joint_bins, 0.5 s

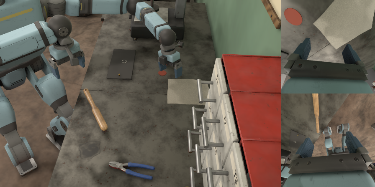R joints 105 7 -85 83 -76 98 -102, 556 68 291, 0 0 -100, 0 -100 0, 94. L joints 69 65 -66 89 76 -85 -69, 649 530 94, 20 2 -98, 98 -1 20, 94. Torso joints 225. Camera 1359 -278 951, -55 48 -69, 65 76 1

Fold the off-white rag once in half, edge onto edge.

128 128 128 128 128 128 128 255 179 108 61 102 107 149 46 255 127
